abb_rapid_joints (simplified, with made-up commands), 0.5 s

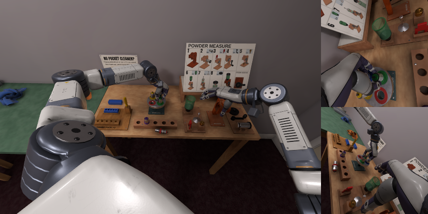R joints 58 1 -46 68 82 -69 -47, 577 149 1056, 0 34 -94, -1 94 34, 96, tips 15 -12 123, 21 106 124, 4 106 125, -13 107 122, -28 104 102. L joints 51 71 -60 89 78 -57 -2, 541 443 944, -19 7 -98, -94 29 20, 10, tips 15 -29 124, 15 -65 126, 7 -44 63, -10 -41 57, -22 -41 52. Torso joints 773. Base. Head 42 47. Camera 110 54 1484, 51 46 -73, 67 -74 0
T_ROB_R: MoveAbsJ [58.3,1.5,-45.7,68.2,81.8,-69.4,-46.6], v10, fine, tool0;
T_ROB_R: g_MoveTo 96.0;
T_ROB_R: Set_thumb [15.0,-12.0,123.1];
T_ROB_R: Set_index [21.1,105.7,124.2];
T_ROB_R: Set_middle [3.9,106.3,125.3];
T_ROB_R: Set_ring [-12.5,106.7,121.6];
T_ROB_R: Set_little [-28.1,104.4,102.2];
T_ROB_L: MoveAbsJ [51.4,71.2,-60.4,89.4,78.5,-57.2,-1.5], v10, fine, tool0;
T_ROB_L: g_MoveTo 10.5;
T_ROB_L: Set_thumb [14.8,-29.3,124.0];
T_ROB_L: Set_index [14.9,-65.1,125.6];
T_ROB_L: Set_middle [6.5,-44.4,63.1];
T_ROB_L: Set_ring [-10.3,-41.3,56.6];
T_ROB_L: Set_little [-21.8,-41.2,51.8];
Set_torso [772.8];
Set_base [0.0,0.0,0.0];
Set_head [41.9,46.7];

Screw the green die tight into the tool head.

T_ROB_R: MoveAbsJ [58.3,1.6,-45.7,68.4,81.8,-69.4,-46.5], v10, fine, tool0;
T_ROB_L: MoveAbsJ [55.3,61.7,-57.1,71.4,99.2,-79.1,-75.6], v150, fine, tool0;
T_ROB_L: g_MoveTo 0.0;
T_ROB_L: Set_thumb [16.4,-46.0,118.7];
T_ROB_L: Set_index [18.2,-46.9,119.8];
T_ROB_L: Set_middle [6.5,-44.4,63.0];
T_ROB_L: Set_ring [-10.1,-43.2,55.7];
T_ROB_L: Set_little [-21.7,-42.1,50.8];
Set_base [-0.1,0.1,0.0];
Set_head [41.8,46.7];
